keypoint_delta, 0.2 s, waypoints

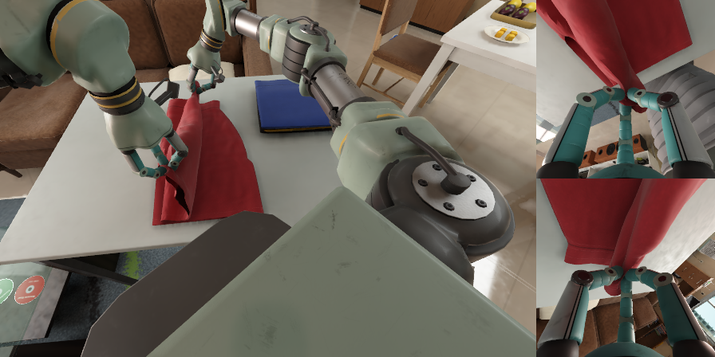R -238 421 632, -51 86 -5, -85 -51 -8, 2, tips 0 -12 145, 5 5 143, -6 5 144. L -203 343 259, 0 100 0, 100 0 10, 5, tips 0 11 145, 9 -5 144, -9 -5 144. Base. Head -41 56. Camera 525, 0 83 55, 100 0 0

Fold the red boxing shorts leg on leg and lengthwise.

R508511501493496500501500499t500512494i489492493m512491492 L526520503496500499505500499t500489495i486508491m513507492 B500500500
